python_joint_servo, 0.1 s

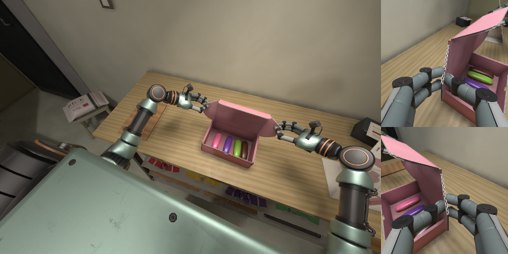R joints 10 22 102 73 -68 38, 576 -165 198, 50 76 -42, 84 -55 0, 0, tips 0 -5 143, 12 8 145, -12 9 145. L joints 10 20 103 71 -69 38, 574 154 197, 50 -76 -42, -84 -55 -1, 0, tips 0 6 143, 12 -8 145, -12 -9 146. Torso joints 766. Base. Camera 118 29 696, 52 23 -82, 41 -91 0
right.servo_j([0.181, 0.378, 1.779, 1.279, -1.195, 0.655])
right.gripper.move(0.000)
right.move_thumb(0.000, -0.005, 0.143)
right.move_index(0.012, 0.008, 0.145)
right.move_middle(-0.012, 0.009, 0.145)
left.servo_j([0.176, 0.342, 1.796, 1.237, -1.204, 0.666])
left.gripper.move(0.000)
left.move_thumb(0.000, 0.006, 0.143)
left.move_index(0.012, -0.008, 0.145)
left.move_middle(-0.012, -0.009, 0.146)
torso.move(0.766)
base.move(0.000, 0.000, 0.000)

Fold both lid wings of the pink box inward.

right.servo_j([0.064, 0.312, 1.944, 1.067, -1.074, 0.841])
right.move_thumb(0.000, 0.008, 0.134)
right.move_index(0.012, -0.004, 0.139)
right.move_middle(-0.012, -0.006, 0.139)
left.servo_j([0.061, 0.261, 1.954, 1.020, -1.093, 0.839])
left.move_thumb(0.000, -0.009, 0.134)
left.move_index(0.012, 0.004, 0.139)
left.move_middle(-0.012, 0.008, 0.138)
